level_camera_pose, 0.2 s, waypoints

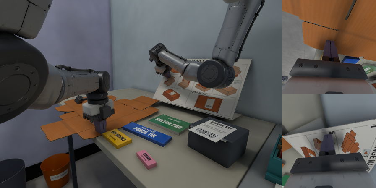R 160 89 875, 41 74 53, 59 -66 46, 0. L -144 245 480, 1 100 3, 64 -3 77, 0. Base. Camera 260, 0 23 97, 100 -1 0
R540522469541574553559434546000 L464561370501600503564497577000 B500500500

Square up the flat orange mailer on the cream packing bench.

R543524470541573555558433546005 L466566366501600500565500576005
